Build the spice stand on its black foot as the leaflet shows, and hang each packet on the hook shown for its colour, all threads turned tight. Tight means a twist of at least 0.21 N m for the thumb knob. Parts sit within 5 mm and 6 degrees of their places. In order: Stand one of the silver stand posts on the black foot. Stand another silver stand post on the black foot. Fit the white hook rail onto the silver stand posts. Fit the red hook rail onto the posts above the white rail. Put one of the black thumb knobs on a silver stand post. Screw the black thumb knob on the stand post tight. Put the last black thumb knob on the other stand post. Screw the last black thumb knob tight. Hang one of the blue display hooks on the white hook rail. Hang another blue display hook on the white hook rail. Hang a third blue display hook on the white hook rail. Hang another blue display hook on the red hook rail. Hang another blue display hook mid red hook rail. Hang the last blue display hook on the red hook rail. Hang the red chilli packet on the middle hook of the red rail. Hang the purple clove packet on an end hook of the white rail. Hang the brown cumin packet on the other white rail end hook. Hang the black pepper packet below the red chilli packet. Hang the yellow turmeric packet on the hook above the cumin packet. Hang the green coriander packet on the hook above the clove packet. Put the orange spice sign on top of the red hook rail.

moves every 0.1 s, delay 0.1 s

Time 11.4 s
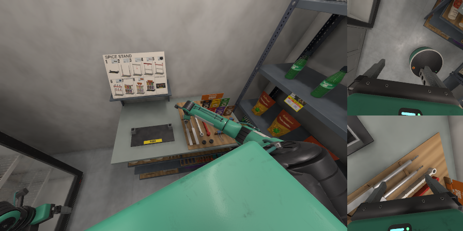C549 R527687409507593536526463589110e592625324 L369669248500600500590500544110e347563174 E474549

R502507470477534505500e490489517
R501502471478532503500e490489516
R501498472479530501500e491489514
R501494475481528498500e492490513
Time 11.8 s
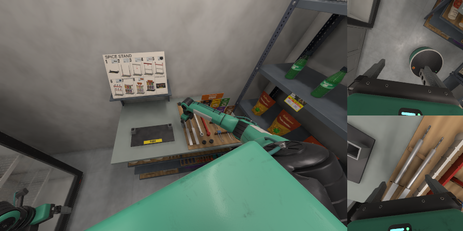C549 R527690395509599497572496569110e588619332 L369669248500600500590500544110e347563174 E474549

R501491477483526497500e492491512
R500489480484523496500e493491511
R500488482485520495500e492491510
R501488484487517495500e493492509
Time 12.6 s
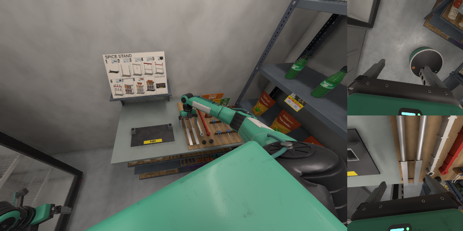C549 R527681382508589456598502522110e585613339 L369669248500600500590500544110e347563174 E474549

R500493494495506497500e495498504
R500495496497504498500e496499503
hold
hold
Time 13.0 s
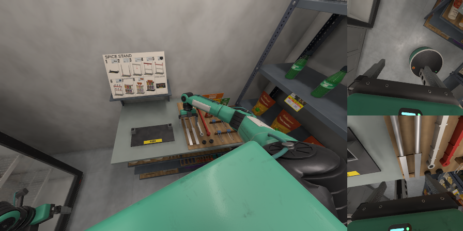C549 R527679381508587451599500516110e584612340 L369669248500600500590500544110e347563174 E474549

hold
hold
hold
R502499498
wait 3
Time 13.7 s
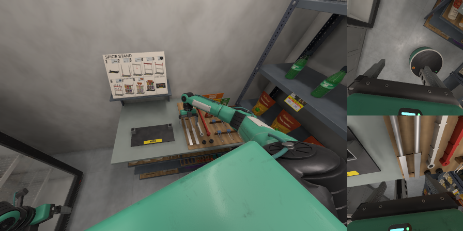C549 R527679380508587451599500516110e585612339 L369669248500600500590500544110e347563174 E474549

R502506496499500500460
R502514492499500500460
R503524485500501500460
R504531481501501500464
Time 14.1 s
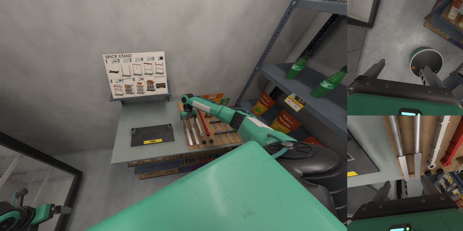C549 R527683378508586450599500516063e585614338 L369669248500600500590500544110e347563174 E474549

R505535479
R504533481500500500500
R503526485
R503519489
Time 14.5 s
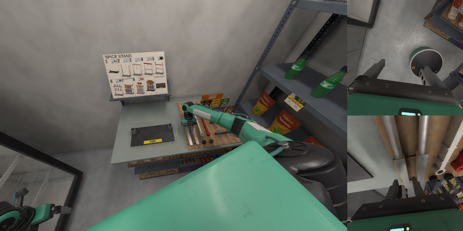C549 R529697371508586450599499515038e586620333 L369669248500600500590500544110e347563174 E474549

R502513492
R502510493
hold
R501501498
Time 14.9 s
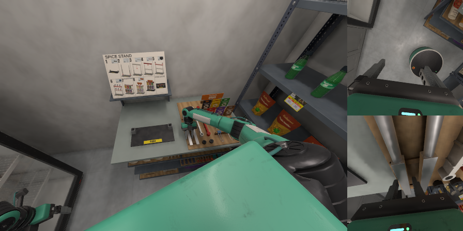C549 R530703367508586450599499515038e586621331 L369669248500600500590500544110e347563174 E474549

hold
R501499499500500500462
hold
hold
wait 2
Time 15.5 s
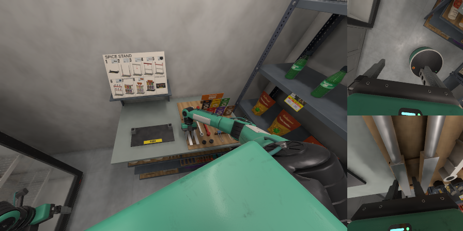C549 R530703367508587450599499515024e586621331 L369669248500600500590500544110e347563174 E474549

hold
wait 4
R501491499
R499481499
R490471496505500501500
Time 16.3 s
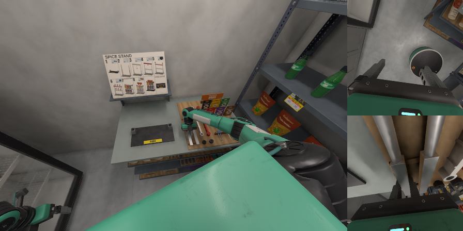C549 R530701367508586450599499515022e587620331 L369669248500600499590500544110e347563174 E474549

R478468491511500502500e514491500
R468474486516500503500e510495499
R461482485518500503500e502501498
R457487488519500503500e493506499
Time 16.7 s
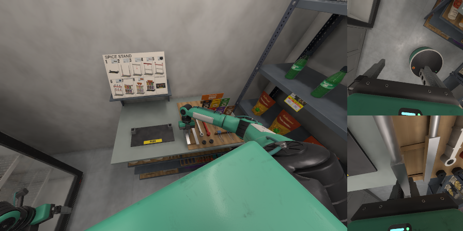C549 R521691364506593463599499515022e592618331 L369669248500600500590500544110e347563174 E474549

R455488495519500503500e486507501
R454490501519500504500e480508503
R453490506519500504500
R453491509520499503500
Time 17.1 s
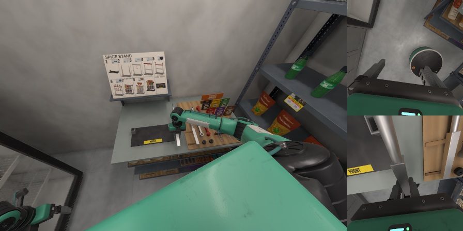C549 R503686362502599489599500515022e587621331 L369669248500600500590500544110e347563174 E474549

R453491511520500503500
R453490511520500503500
R453490512520500504500
R453490512520499504500
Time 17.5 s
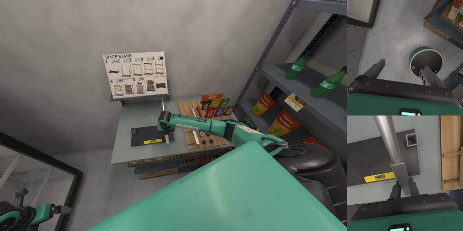C549 R480682367497598520599499515022e571625333 L369669248500600500590500544110e347563174 E474549

R454490512520499503500e462503503
R454489512520500503500e460502503
R453489512520500503500e459502501
R453489512520500503500e458502498
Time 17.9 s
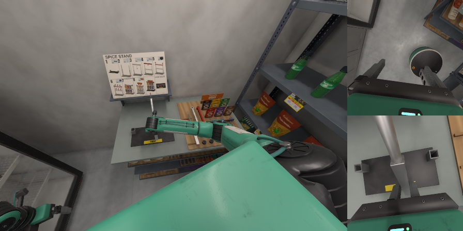C549 R463679372493590544599500515022e559626334 L369669248500600500590500544110e347563174 E474549

R453488512520500503500e457500497
R454488511520500504500e457499496
R455488511520500503500
R455488511519499503500
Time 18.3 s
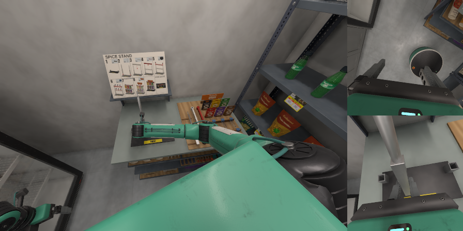C549 R440674377489571570599500515022e537627332 L369669248500600500590500544110e348563174 E474549

R457489510518499503500
R463495510514500502500
R471502510509500501500
R479507509505500501500e470492492
